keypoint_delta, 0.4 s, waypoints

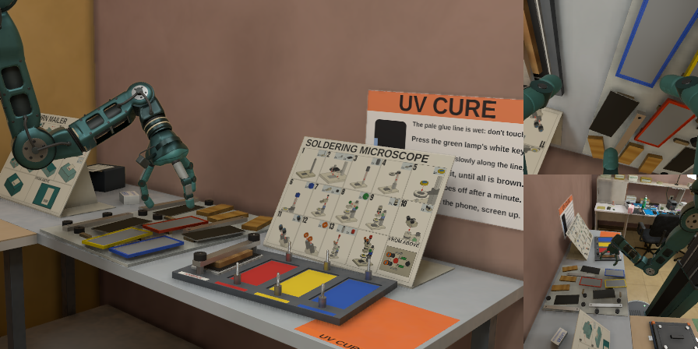R -191 330 1495, 21 97 13, -55 0 83, 113, tips 0 -65 152, 56 32 152, -56 32 152. Base. Camera 467, 0 18 98, 100 -2 0

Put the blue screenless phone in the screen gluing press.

R447577511478506483425506450t500500500i500500500m500500500
